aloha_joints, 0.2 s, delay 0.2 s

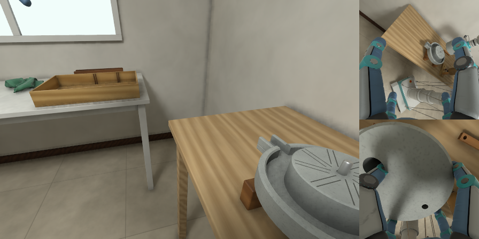R joints 67 51 -53 107 85 -101 -141, 435 -208 244, -2 0 -100, -89 -45 2, 90, tips 0 -64 123, 64 0 124, 0 40 123, -66 0 124. L joints 13 82 24 85 -56 91 -43, 414 493 454, 44 -69 -58, 36 -46 81, 126, tips 0 73 123, 73 0 123, 0 -73 123, -73 0 123. Torso joints 521. Base. Head 28 28. Camera 159 42 343, 78 41 -47, 47 -88 0
[0.234, 1.437, 0.412, 1.490, -0.971, 1.588, -0.759, 1.00, 0.000, 0.073, 0.123, 0.073, 0.000, 0.123, 0.000, -0.073, 0.123, -0.073, 0.000, 0.123, 1.162, 0.895, -0.930, 1.869, 1.486, -1.770, -2.458, 0.71, 0.000, -0.064, 0.123, 0.064, 0.000, 0.124, 0.000, 0.040, 0.123, -0.066, 0.000, 0.124, 0.521, 0.000, 0.000, 0.000, 0.487, 0.487]

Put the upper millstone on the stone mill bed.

[0.225, 1.436, 0.423, 1.495, -0.971, 1.590, -0.757, 1.00, 0.000, 0.073, 0.123, 0.074, 0.000, 0.123, 0.000, -0.073, 0.124, -0.073, 0.000, 0.122, 1.293, 0.712, -1.021, 1.786, 1.468, -1.732, -2.550, 0.59, 0.000, -0.031, 0.122, 0.019, 0.000, 0.121, 0.000, 0.003, 0.108, -0.020, 0.000, 0.124, 0.522, 0.000, 0.000, 0.000, 0.485, 0.487]
